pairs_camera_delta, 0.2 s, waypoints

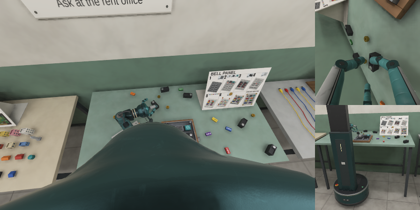R -25 16 825, 62 -18 77, -70 31 64, 62, tips 0 -16 153, 13 8 152, -75 43 151. Base. Head -7 62. Camera 1664, 0 -47 -88

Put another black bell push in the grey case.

position x=+0 y=-22 z=+1 rotation rx=+12.9 ry=-19.0 rz=+30.8 grip=-1 thumb thumb_x=+0 thumb_y=-1 thumb_z=+0 index index_x=+0 index_y=+0 index_z=+0 middle middle_x=+1 middle_y=+0 middle_z=+0 | base forward=+1 left=+0 turn_left=+0.0
